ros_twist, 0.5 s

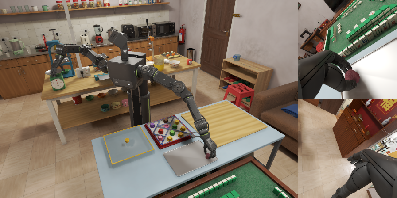R 360 -439 400, 0 0 -100, 100 0 0, 81, tips 13 -10 103, 18 89 104, 3 90 105, -11 90 102, -24 88 86. L 376 782 30, 0 0 -100, -47 -88 0, 24, tips 12 -19 105, 20 -55 106, 6 -56 105, -8 -34 51, -18 -33 46. Base. Camera 1255 842 934, -76 -40 -50, -45 89 -4

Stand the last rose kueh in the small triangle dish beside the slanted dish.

right_twist: {linear: {x: 0.000, y: 0.000, z: 0.000}, angular: {x: 0.00, y: 0.00, z: 0.00}}
right_gripper: {position: 0.081}
right_thumb: {thumb_x: 0.000, thumb_y: 0.000, thumb_z: 0.000}
right_index: {index_x: 0.000, index_y: 0.000, index_z: 0.000}
right_middle: {middle_x: 0.000, middle_y: 0.000, middle_z: 0.000}
right_ring: {ring_x: 0.000, ring_y: 0.000, ring_z: 0.000}
right_little: {little_x: 0.000, little_y: 0.000, little_z: 0.000}
left_twist: {linear: {x: -0.012, y: -0.022, z: 0.074}, angular: {x: 0.00, y: 0.00, z: -0.10}}
left_gripper: {position: 0.009}
left_thumb: {thumb_x: 0.002, thumb_y: -0.001, thumb_z: 0.000}
left_index: {index_x: 0.000, index_y: 0.000, index_z: 0.000}
left_middle: {middle_x: 0.000, middle_y: 0.000, middle_z: 0.000}
left_ring: {ring_x: -0.002, ring_y: -0.002, ring_z: -0.002}
left_little: {little_x: 0.000, little_y: 0.000, little_z: 0.000}
cmd_vel: {linear: {x: 0.000, y: 0.000}, angular: {z: 0.000}}
